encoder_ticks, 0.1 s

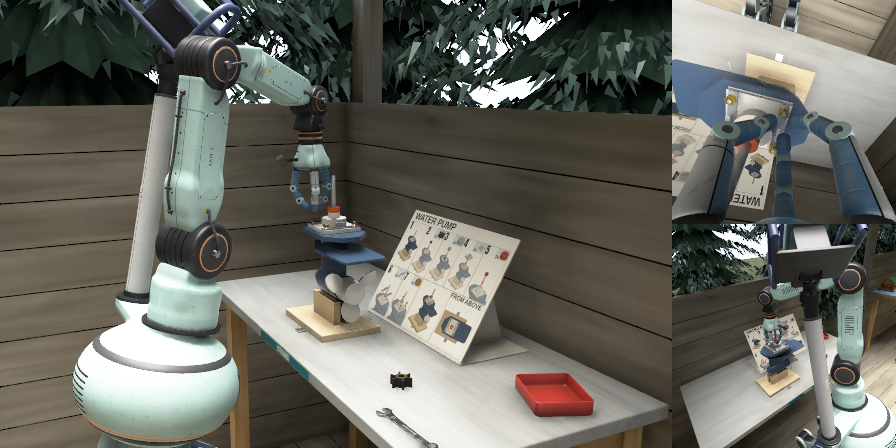R joints -27 -12 112 -8 70 -43, 305 135 1028, 2 -2 -100, 29 96 -2, 18, tips 0 -17 146, 15 8 147, -15 8 147. Torso joints 141. Base. Camera -430 -1376 1313, 46 87 -20, 88 -47 0
1736,1909,3319,1962,2843,1554,18,0,-17,146,15,8,147,-15,8,147,141,0,0,2048

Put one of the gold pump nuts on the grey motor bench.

1750,1912,3310,1983,2854,1431,19,0,-17,146,15,8,147,-15,8,147,141,0,0,2048
